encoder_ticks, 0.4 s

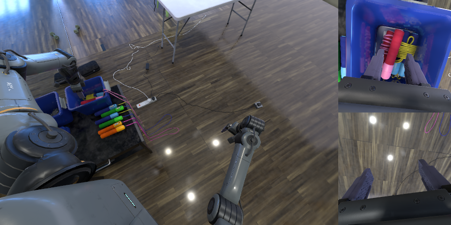R joints 29 -7 -13 69 0 -99 15, 579 -107 169, 0 0 -100, 0 100 0, 94. L joints 28 90 -77 60 -57 11 43, 136 798 169, -24 10 -96, 38 92 0, 43. Torso joints 541. Base. Head 43 66. Camera 204 41 901, 30 28 -91, 68 -73 0
2377,1967,1904,2831,2047,927,2214,94,2371,3077,1171,2733,1404,2177,2541,43,541,0,0,2048,2538,2799

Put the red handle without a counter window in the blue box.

2377,1967,1904,2832,2047,926,2214,94,2383,3203,1204,2830,1345,2200,2522,43,541,0,0,2048,2536,2798
